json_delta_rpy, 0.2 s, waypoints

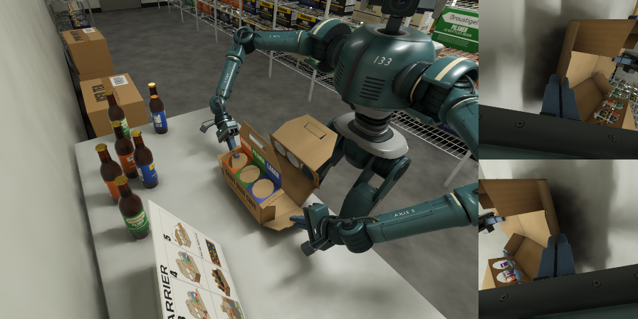R 463 -173 858, 7 79 -61, 8 -61 -79, 1. L 463 175 858, 8 -79 -61, -9 -61 79, 1. Base. Camera 855 501 1507, -39 -65 -65, -86 51 1

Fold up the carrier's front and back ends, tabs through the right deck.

{"right": {"position": {"x": 3.9, "y": 5.7, "z": -2.7}, "rotation": {"roll": -6.1, "pitch": 5.4, "yaw": -0.3}, "grip": 0.00}, "left": {"position": {"x": 4.8, "y": -5.9, "z": -2.3}, "rotation": {"roll": 5.8, "pitch": 4.4, "yaw": 1.4}, "grip": 0.00}, "base": {"forward": -0.1, "left": 0.5, "turn_left": 0.0}}
